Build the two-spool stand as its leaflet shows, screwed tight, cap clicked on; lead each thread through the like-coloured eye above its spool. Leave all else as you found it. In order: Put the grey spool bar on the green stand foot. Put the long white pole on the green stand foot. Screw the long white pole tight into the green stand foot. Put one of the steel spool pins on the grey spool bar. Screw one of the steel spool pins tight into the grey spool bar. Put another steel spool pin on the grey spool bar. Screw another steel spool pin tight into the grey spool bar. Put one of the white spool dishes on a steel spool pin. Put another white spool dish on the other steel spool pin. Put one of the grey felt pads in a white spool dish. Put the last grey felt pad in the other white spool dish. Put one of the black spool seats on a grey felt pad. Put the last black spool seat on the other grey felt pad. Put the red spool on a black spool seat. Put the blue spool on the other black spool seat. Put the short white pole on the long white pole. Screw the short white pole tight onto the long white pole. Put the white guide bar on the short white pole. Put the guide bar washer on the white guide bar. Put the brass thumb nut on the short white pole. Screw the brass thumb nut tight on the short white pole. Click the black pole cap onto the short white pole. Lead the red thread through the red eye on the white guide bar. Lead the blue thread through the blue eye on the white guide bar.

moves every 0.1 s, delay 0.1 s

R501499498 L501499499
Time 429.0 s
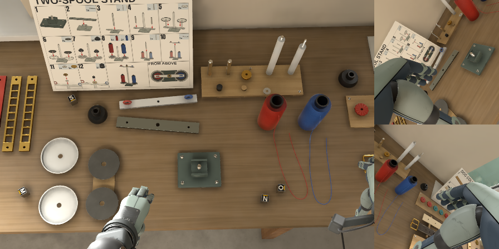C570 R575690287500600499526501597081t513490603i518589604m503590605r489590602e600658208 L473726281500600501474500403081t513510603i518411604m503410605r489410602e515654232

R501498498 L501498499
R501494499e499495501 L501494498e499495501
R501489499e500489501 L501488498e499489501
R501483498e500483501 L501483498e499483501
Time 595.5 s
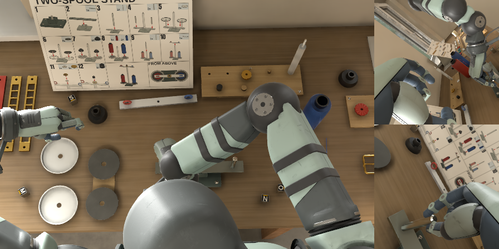C570 R482767322500600500463501593000t505534604i520545605m506538558r491535552e535672319 L434715325541591511412542479028t513489590i513433591m505464562r492466555e399630278

Rt510507498i497492496
Rt510509497i497491496
Rt510510496i497491495
Ri497490495
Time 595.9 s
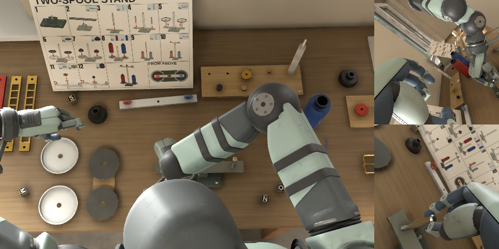C570 R483767322500600500463500593000t508531605i518547606m506538558r491535552e535672319 L434715325541591511412542479028t513489590i513433591m505464562r492466555e399630278

Rt509512495
hold
Ri501489496
Rt500499500i500502500
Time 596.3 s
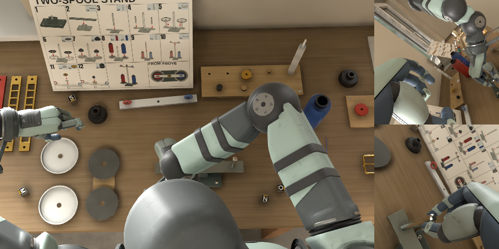C570 R483767322501600500463501593001t512530604i514548605m506538558r491535552e535672319 L434715325541591511412542479028t513489590i513433591m505464562r492466555e399630278

Rt499496500i500505500
Ri501505500
Rt497498500i504502500
Rt494501500i507499500
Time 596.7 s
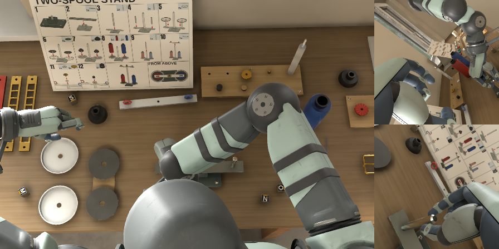C570 R482767322500600500463501593007t511526604i515553605m506538558r491535552e535672319 L434715325541591511412542479028t513489590i513433591m505464562r492466555e399630278

Rt491504500i508496500
Rt494506500i506495500
Rt499507499i501493499
Rt506510499i496490498
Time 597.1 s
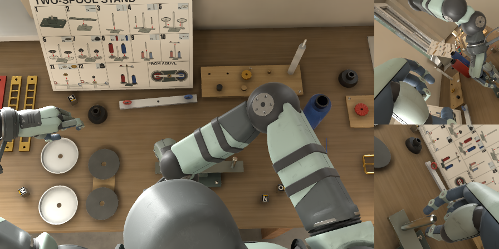C570 R483767322500600500463501593001t503530605i523549605m506538558r491535552e535672319 L434715325541591511412542479028t513489590i513433591m505464562r492466555e399630278

Rt510511498i494488496
Rt511507499i496492497
Ri497493497
hold
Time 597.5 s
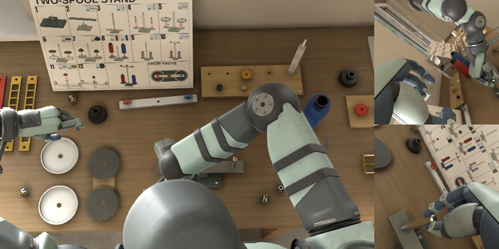C570 R482767322500600500463501593000t506533605i520546605m506538558r491535552e535672319 L434715325541591511412542479028t513489590i513433591m505464562r492466555e399630278

hold
Ri498492497
hold
hold
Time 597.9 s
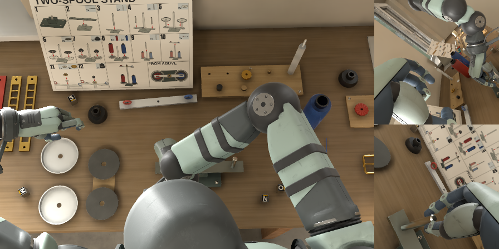C570 R483767322500600500463501593000t507532605i519547606m506538558r491535552e535672319 L434715325541591511412542479028t513489590i513433591m505464562r492466555e399630278

hold
hold
Rt506511497i499490496
Rt501506498i500495498
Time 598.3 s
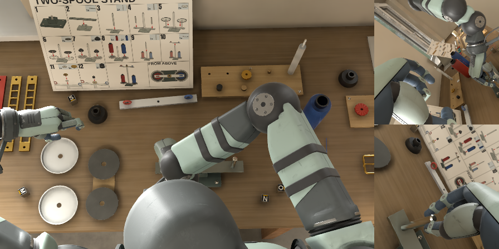C570 R483767322500600500463501593000t507532605i520547606m506538558r491535552e535672319 L434715325541591511412542479028t513489590i513433591m505464562r492466555e399630278

Rt496500499i503500499
Rt495498499i503502499
Rt498494500i501504500
Rt503494500i497505500
Rt507494500i493505500
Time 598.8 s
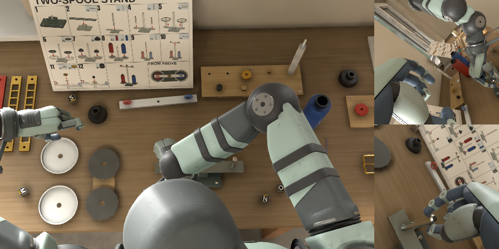C570 R483767322500600500463501593001t503530604i522549605m506538558r491535552e535672319 L434715325541591511412542479028t513489590i513433591m505464562r492466555e399630278

Rt508496500i493503500
Rt500501500i500500501m500500501
Rt502499500i497501500m500499504r500499503
Rt502499500
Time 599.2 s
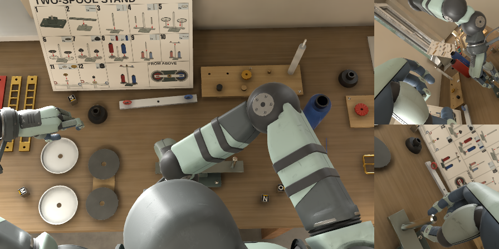C570 R483767322500600500463501593006t509527604i517553606m506538559r491535553e535672319 L434715325541591511412542479028t513489590i513433591m505464562r492466555e399630278

Rt503502501i496499500m500499503r500499503
Rt502504500i499497500
Rt501505500i500496500
Rt501504500i501495500
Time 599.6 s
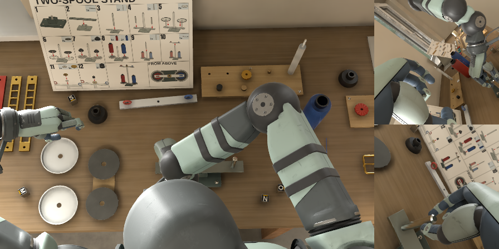C570 R483767322500600500463501593003t512528605i513551605m506537562r491534555e535672319 L434715325541591511412542479028t513489590i513433591m505464562r492466555e399630278

Rt500501500i500496500
Rt501503499i500498499
Rt501509497i501494497m500500499r500500499
Rt502514495i502490495m500500497r500500497
Rt502514495i502489496
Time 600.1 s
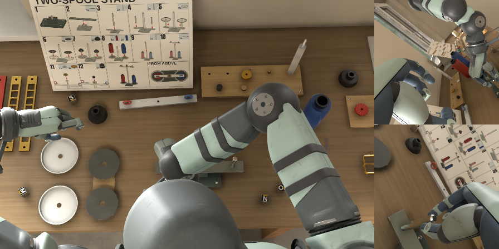C570 R483767322500600500463501593001t512529605i513549605m506537561r491534555e535672319 L434715325541591511412542479028t513489590i513433591m505464562r492466555e399630278

Rm500500497
Rm500500497r500500498
Rr500500498
Rm500500497r500500498
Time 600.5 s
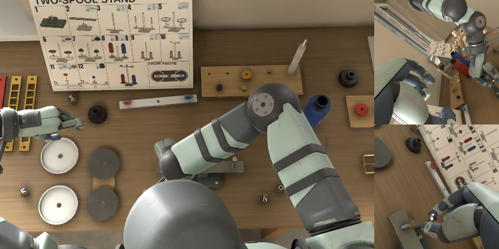C570 R483767322500600500463501593001t512530604i514549605m506537558r491534552e535672319 L434715325541591511412542479028t513489590i513433591m505464562r492466555e399630278

hold
Rm500500498r500500498
Rm500500498
hold
Rm500501498r500501498
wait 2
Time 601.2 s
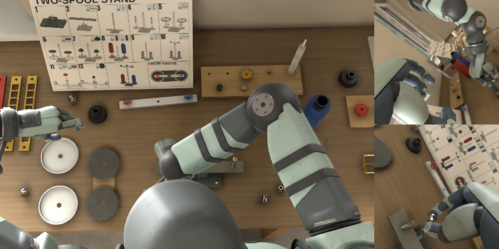C570 R483767322500600500463501593001t512530604i514549605m506538553r491534548e535672319 L434715325541591511412542479028t513489590i513433591m505464562r492466555e399630278

hold
Rr500501499
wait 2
Rt501508497i501493497m500500501r500499501
Rt500497500i501504500m500500502r500499502
Rt499495500i501505500r500499503
Rt496497500i504503500m500500502
Rt492501500i507500500m500500502r500500502
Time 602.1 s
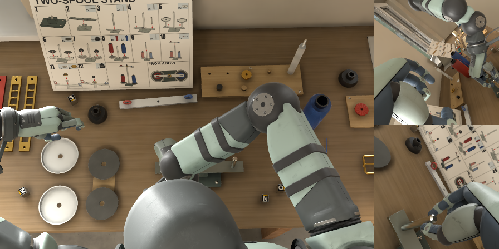C570 R483767322500600500463500593006t512526604i515552605m506538555r491534549e535672319 L434715325541591511412542479028t513489590i513433591m505464562r492466555e399630278

Rt491504500i509496500
Rt493506500i506495500m500500502r500500501
Rt500508499i501493499r500500501
Rt507511498i495489497
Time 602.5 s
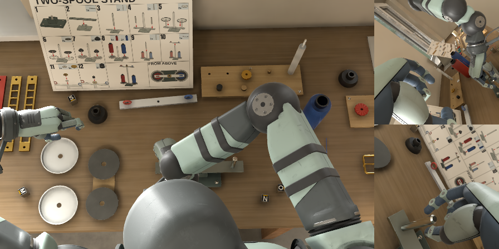C570 R483767322500600500463501593003t503529604i523550605m506538556r491534550e535672319 L434715325541591511412542479028t513489590i513433591m505464562r492466555e399630278

Rt511513498i494487496r500500501
Rt512507499i496491497
Ri497492497m500500501
Rt511508498i497491496
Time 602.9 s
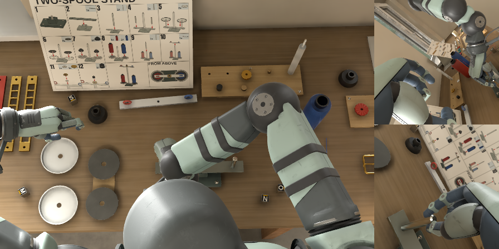C570 R483767322500600500463500593000t506533604i520545605m506538557r491534551e535672319 L434715325541591511412542479028t513489590i513433591m505464562r492466555e399630278

Rt510509497
Rt510510496i496489495r500499501
Rt510511495
Rt510512495
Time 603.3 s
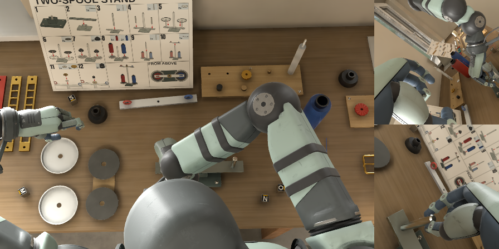C570 R483767322500600500463500593000t507532604i517547605m506538558r491534552e535672319 L434715325541591511412542479028t513489590i513433591m505464562r492466555e399630278

hold
Rt509514495
Rt505499500i499502500
Rt505496500i499505500
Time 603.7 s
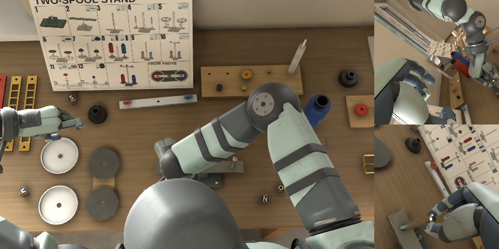C570 R483767322500600500463501593000t509531604i514548605m506538558r491533552e535672319 L434715325541591511412542479028t513489590i513433591m505464562r492466555e399630278

Rt504495500i498506500
Rt500497500i501504500
Rt493499500i506501500
Rt490503500i510497500
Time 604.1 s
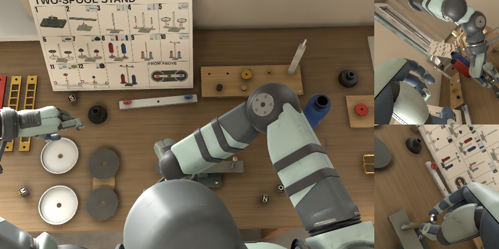C570 R482767322500600500463501593007t513526604i514553605m506538558r491533552e535672319 L434715325541591511412542479028t513489590i513433591m505464562r492466555e399630278

Rt490505500i510494500
Rt496507500i504493499
Rt504510499i498490498
Rt510513498i494487496
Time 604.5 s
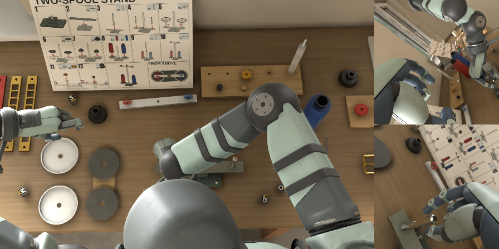C570 R483767322500600500463501593000t503531605i524547605m506538558r491533552e535672319 L434715325541591511412542479028t513489590i513433591m505464562r492466555e399630278

Rt512508499i494490497
hold
Rt511508498
Rt511510497i498491496
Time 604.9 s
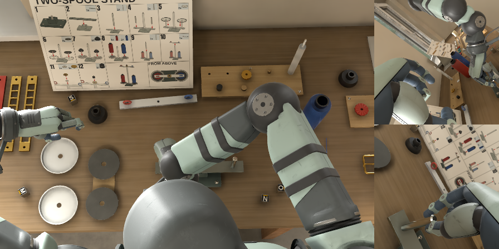C570 R482767322500600500463500593000t507532605i519546606m506538558r491533552e535672319 L434715325541591511412542479028t513489590i513433591m505464562r492466555e399630278

Rt510511496i498490495
Rt510513495i498489494
Rt509513494i498488494
Rt509514494
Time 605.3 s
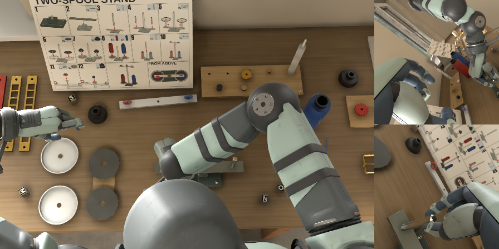C570 R483767322500600500463501593000t509530605i516548605m506538558r491533552e535672319 L434715325541591511412542479028t513489590i513433591m505464562r492466555e399630278

hold
Rt503500500i498501500
Rt502498500i498503500
Rt502496500i498505500
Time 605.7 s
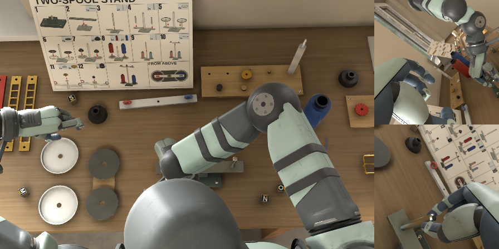C570 R483767322501600500463501593001t512529605i514548605m506538558r491533552e535672319 L434715325541591511412542479028t513489590i513433591m505464562r492466555e399630278

Rt500497500i500504500
Rt495498500i504502500
Rt491502500i509499500
Rt489505500i510495500
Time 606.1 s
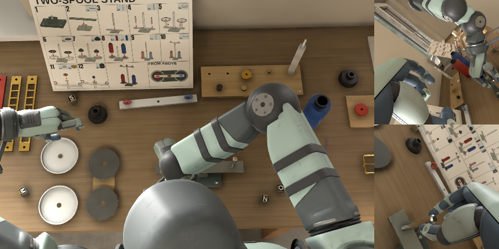C570 R482767322500600500463501593007t512526605i514553605m506538558r491533552e535672319 L434715325541591511412542479028t513489590i513433591m505464562r492466555e399630278

Rt493507499i506494499
Rt501509499i500492498
Rt508512498i495489497
Rt511512498i494487496
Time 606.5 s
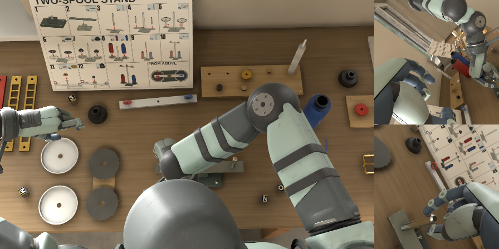C570 R483767322500600500463501593000t503532604i523547604m506538558r491533552e535672319 L434715325541591511412542479028t513489590i513433591m505464562r492466555e399630278

Rt511507499i496491498
Rt511507498i497492497
Rt512508497i498492496
Rt511510496i497491495
